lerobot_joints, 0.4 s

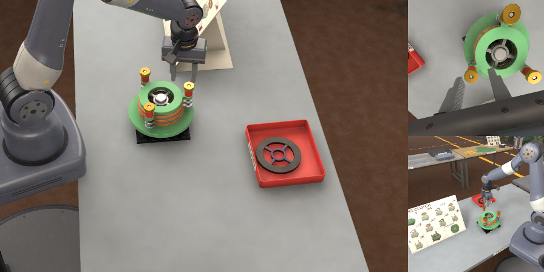R joints 0 29 96 0 55 121, 473 3 989, 1 -1 -100, -86 51 -1, 42. Torso joints 541. Base. Camera -95 -1137 2277, 31 56 -77, 90 -44 5
{"j1.pos": -0.5, "j2.pos": 29.2, "j3.pos": 95.6, "j4.pos": -0.3, "j5.pos": 54.7, "j6.pos": 121.0, "grip.pos": 38, "t1.pos": 541.2, "forward.pos": 0.0, "left.pos": 0.0, "turn_left.pos": 0.0}

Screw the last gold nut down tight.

{"j1.pos": 1.8, "j2.pos": 21.5, "j3.pos": 108.6, "j4.pos": -0.4, "j5.pos": 49.3, "j6.pos": 94.9, "grip.pos": 38, "t1.pos": 541.2, "forward.pos": -0.2, "left.pos": 0.1, "turn_left.pos": 0.0}
